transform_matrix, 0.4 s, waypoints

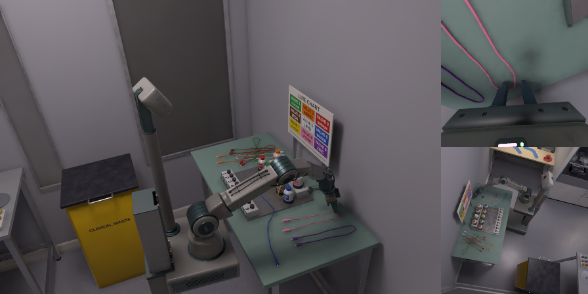R 751 135 25, 31 -14 -94, 40 92 0, 28. Base. Camera -50 -1080 1295, 16 83 -53, 97 -24 -9
matrix: -0.865 0.398 0.307 0.751 0.374 0.917 -0.137 0.135 -0.336 -0.004 -0.942 0.025; gripper: 0.028
base: 0.000 0.000 0.000

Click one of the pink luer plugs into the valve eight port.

matrix: -0.864 0.402 0.304 0.742 0.376 0.916 -0.142 0.137 -0.336 -0.008 -0.942 0.065; gripper: 0.025
base: 0.000 0.000 0.001
